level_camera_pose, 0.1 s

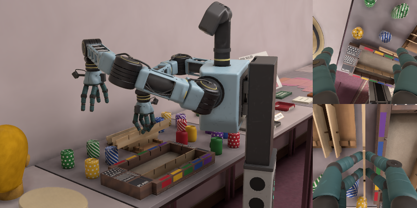R -62 589 1792, 1 100 4, 76 2 -65, 0, tips 19 -8 131, 19 6 131, -19 6 131, -19 -9 130. L -247 419 1610, 0 100 0, 33 0 95, 112, tips 19 66 131, 19 -66 131, -19 -66 131, -19 66 131. Base. Camera 1536, 0 25 97, 100 2 0
R485647698501600504576502435000t500500500i500500500m500500500r500500500 L438605653500600500533500595112t500500500i500500500m500500500r500500500 B500500500

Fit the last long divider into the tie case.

R492648679502600504576501435000t500515493i500477487m500479488r500520489 L438605652500600500533500595112
